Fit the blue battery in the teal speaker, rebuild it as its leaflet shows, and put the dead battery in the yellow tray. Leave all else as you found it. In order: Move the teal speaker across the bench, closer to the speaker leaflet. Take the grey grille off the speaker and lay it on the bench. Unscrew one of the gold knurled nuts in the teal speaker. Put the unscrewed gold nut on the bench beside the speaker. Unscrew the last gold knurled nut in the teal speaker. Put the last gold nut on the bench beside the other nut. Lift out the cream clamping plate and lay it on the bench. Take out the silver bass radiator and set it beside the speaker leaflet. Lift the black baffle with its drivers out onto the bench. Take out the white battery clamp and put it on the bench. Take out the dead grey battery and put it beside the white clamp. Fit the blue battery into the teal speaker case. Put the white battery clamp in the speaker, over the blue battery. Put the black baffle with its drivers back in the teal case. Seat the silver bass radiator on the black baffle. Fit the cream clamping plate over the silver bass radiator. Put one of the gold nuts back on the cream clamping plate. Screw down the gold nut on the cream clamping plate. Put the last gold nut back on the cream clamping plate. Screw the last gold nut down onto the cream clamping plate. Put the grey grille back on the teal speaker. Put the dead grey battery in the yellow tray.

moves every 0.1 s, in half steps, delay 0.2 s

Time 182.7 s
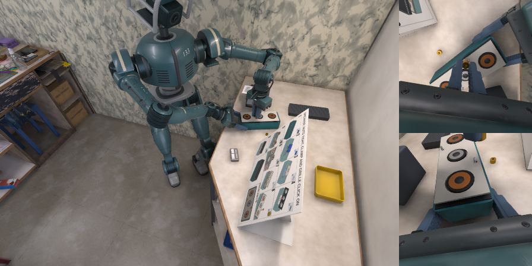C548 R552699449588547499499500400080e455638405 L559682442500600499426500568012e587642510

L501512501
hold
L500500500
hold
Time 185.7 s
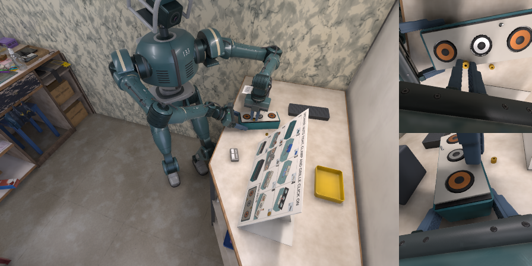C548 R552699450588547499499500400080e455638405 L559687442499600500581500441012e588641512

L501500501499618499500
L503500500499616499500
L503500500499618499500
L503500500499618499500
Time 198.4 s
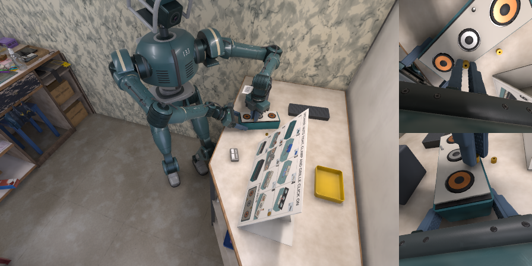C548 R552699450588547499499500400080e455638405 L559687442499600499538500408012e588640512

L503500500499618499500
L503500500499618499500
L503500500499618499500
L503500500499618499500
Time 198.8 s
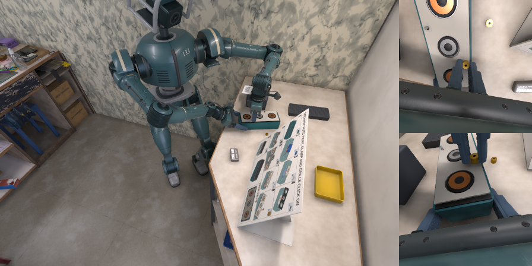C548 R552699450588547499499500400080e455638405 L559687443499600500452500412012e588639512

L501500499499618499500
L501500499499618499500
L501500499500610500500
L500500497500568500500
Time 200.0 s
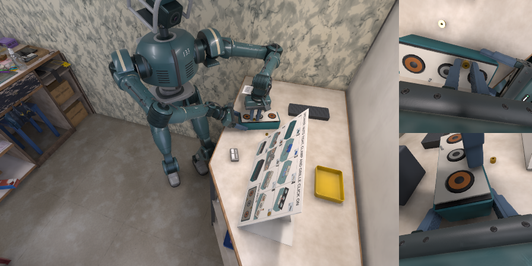C548 R552699449588547499499500400080e455638405 L559688443500600500406500466019e588639512

L500500500501382501500
L500500500500382500500
L500500500500382500500
L500500500500382500500
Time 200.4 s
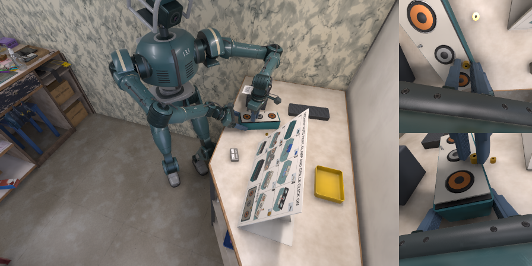C548 R552699449588547499499500400080e455638405 L559687443500600500467500405019e588639512

L500500500501382501500e500496497
L500500500501382501500
L500500500500382500500
L500500500500382500500
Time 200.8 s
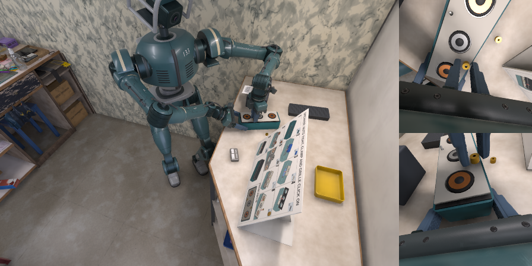C548 R552699449588547499499500400080e455638405 L559687443500600500544500410019e588639512

L500500500501382501500
L500500500501382501500
L500500500501382501500
L500500500501382501500
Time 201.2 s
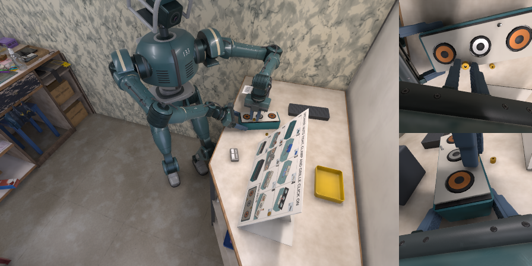C548 R552699449588547499499500400080e455638405 L559687443500600500598500478019e588641512

L500500500500382500500
L500500500500382500500
L500500500501382501500
L500500500501382501500e500500500
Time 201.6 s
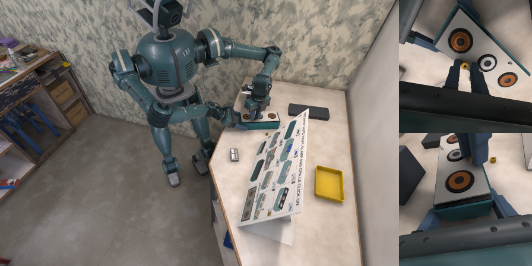C548 R552699449588548499499500400080e455638405 L559687442500600499578500562019e588642512

L500500500500382500500
L500500500500382500500
L499500501501382501500
L500500500501382501500
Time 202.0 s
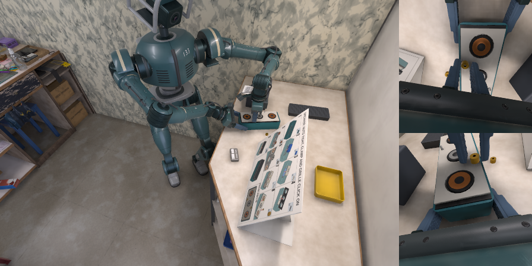C548 R552699449588547499499500400080e455638405 L560687442500600499500501600019e587643512

L500500500500390500500
L500500500500432500500
L500500500500476500500
hold
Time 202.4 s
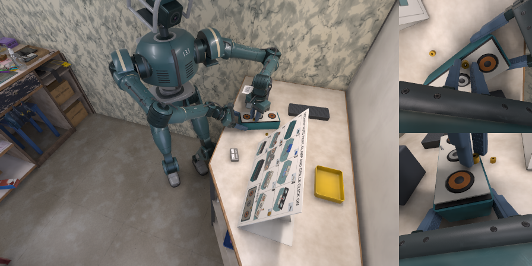C548 R552699449588548499499500400080e455638405 L559687443500600500427500568019e587644512

hold
hold
hold
L500500500500550500490
L500500500500598500500
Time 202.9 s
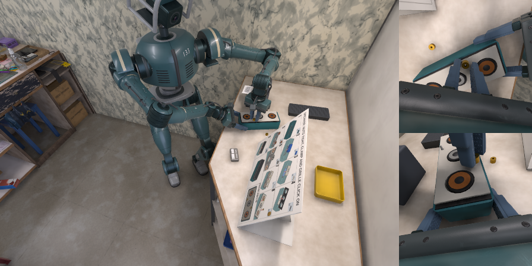C548 R552699449588548499499500400080e455638405 L559687443500600500424500565019e587644512

L500500500499616499500e503488500
L499500501499618499500
L499500501500618500500
L499500501500618500496
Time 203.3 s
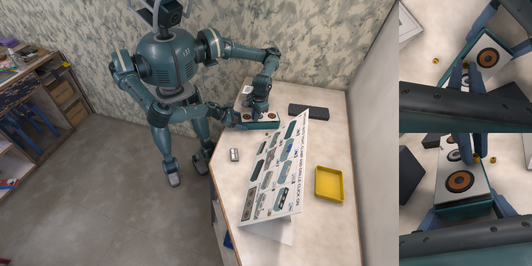C548 R552699449588547499499500400080e455638405 L560687442500600499495501600012e588642512

L499500501500620500500
L499500501501618499500
L500500503501618499500
L500500503500618500500
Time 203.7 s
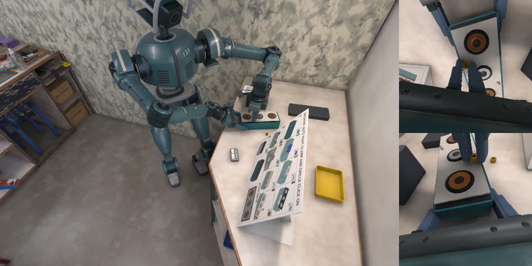C548 R552699449588548499499500400080e455638405 L560687442500600499567501574012e588642512

L500500503500618500500
L500500503501618499500e503490500
L500500503501618499500
L501500504501618499500
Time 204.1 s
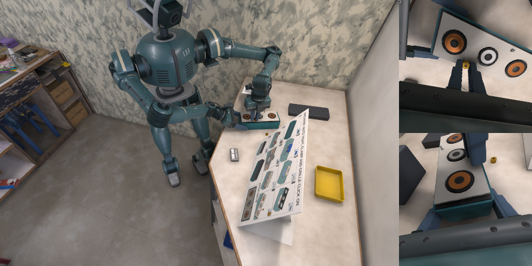C548 R552699449588548499499500400080e455638405 L559688442500600499600500494012e588641512

L501500504500618500500
L503500503500618500500
L501500501500618497500
L501500501500618497500
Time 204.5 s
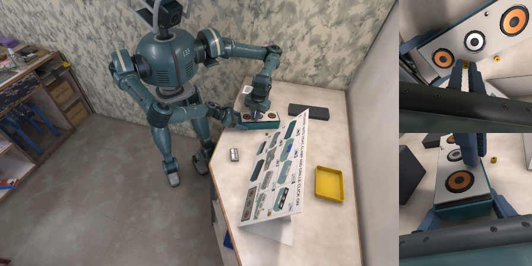C548 R552699450588548499499500400080e455637405 L559688442499600499558500418012e588640512

L501500501499618499500
L503500500500618500500
L503500500499618499500
L503500500499618499500e501492501
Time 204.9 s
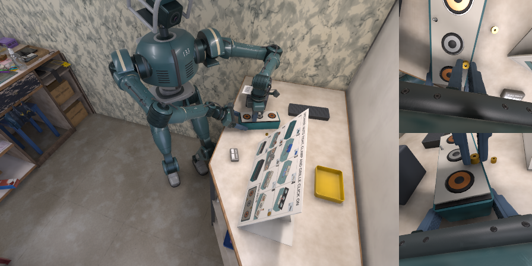C548 R552699450588548499499500400080e455638405 L559688443499600500473500404012e588640512

L503500500499618499500
L501500499499616499500
L501500499499618499500
L501500499500610500500
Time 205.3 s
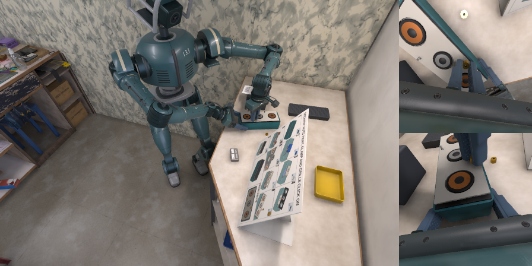C548 R552699449588547499499500400080e455638405 L559688443500600500404500471012e588638512

L500500500500568500500
L500500500500524500500
hold
hold
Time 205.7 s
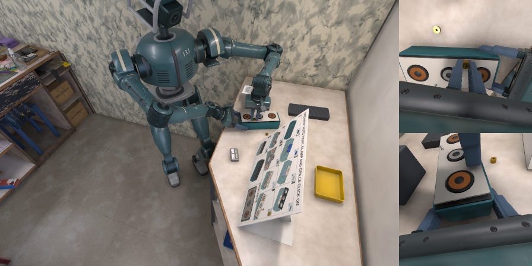C548 R552699449588547499499500400080e455638405 L560688443500600500403500524012e588638512

L500500500500450500510
L500500500500400500507
L500500500500384500500e501494501
L499500499500382500500
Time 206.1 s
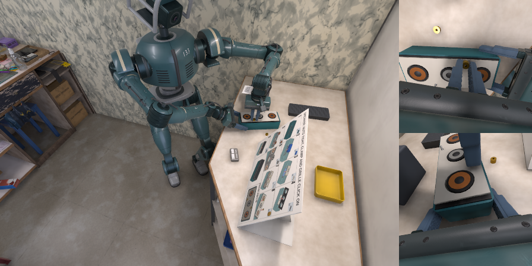C548 R552699449588547499499500400080e455638405 L560688443500600500400500498018e588639512

L500498500500382500500
L500500500501382501500
L500500500501382501500
L500500500500382500500
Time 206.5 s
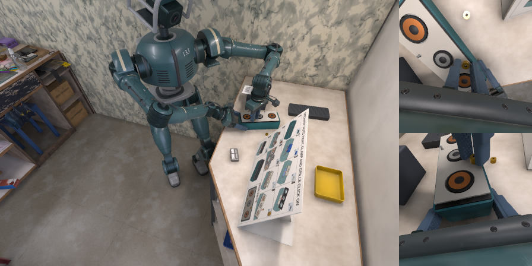C548 R552699449588547499499500400080e455638405 L560687443500600499438500421019e588638512

L500500500500382500500
L500500500501382501500
L500500500501382501500
L500500500500382500500
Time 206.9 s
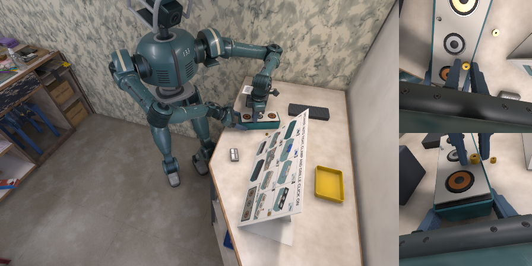C548 R552699449588547499499500400080e455638405 L560687443500600499523500403019e588640512

L500500500501382499500
L499500499501382501500
L500500500501382501500e501498501
L500500500500382500500
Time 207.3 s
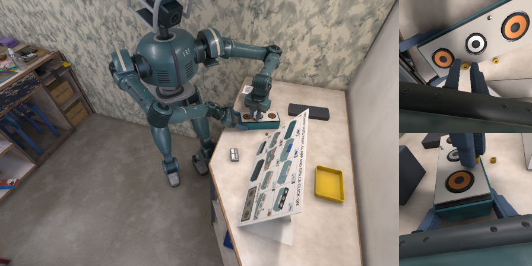C548 R552699449588547499499500400080e455638405 L559687442500600500590500457019e588641512

L500500500500382500500
L500500500501382501500
L500500500501382501500
L500500500500382500500
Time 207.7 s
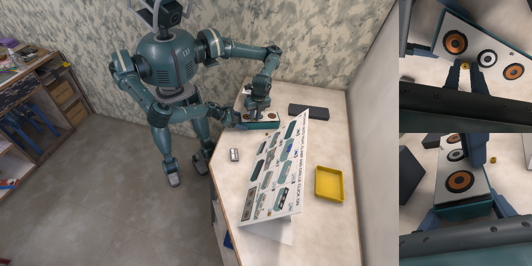C548 R552699449588547499499500400080e455638405 L559687443500600500590500544019e588641512

L500500500500382500500
L500500500500382500500
L500500500500382500500
L500500500501382501500e500500500
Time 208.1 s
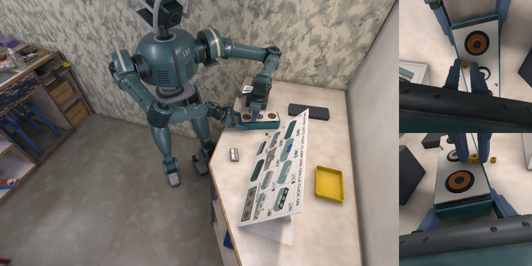C548 R552699449588548499499500400080e455638405 L560687442500600500522500597019e587643512

L500500500501382501500
L500500500500390500500
L497500500500432500500
L500500500500476500500
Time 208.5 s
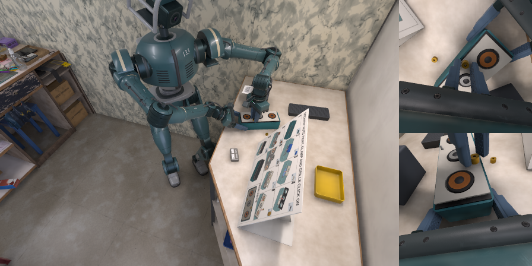C548 R552699449588547499499500400080e455638405 L560688443500600500439500579019e587643512

L500500500
hold
L500500500500508500481
L500500500500550500500
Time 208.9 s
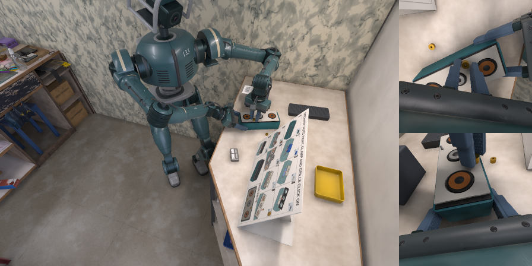C548 R552699449588547499499500400080e455638405 L559688443500600500424500565019e587644512

L500500500500594500500
L500500500500614500500
L499500501500618500500
L499500501499618499500
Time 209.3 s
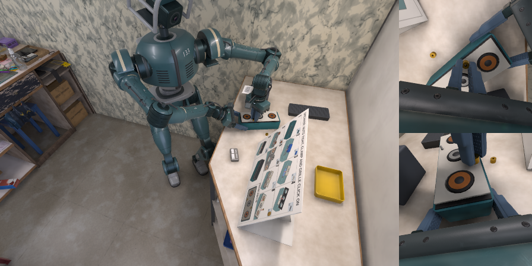C548 R552699449588548499499500400080e455638405 L560688442500600500462500592012e587643512

L499500501499620499500e503488503
L499500501500618500500
L497500503501618501500
L499500504500618500500
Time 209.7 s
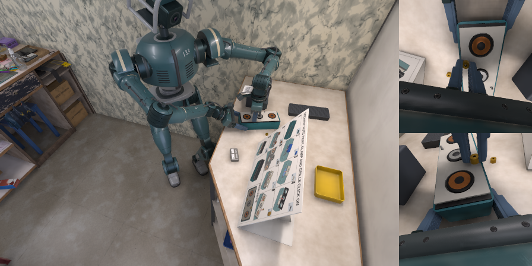C548 R552699449588548499499500400080e455638405 L560688442500600499558500582012e588642512

L499500504500620500500
L500500503500618500500
L500500503501618499500
L500500503501618499500
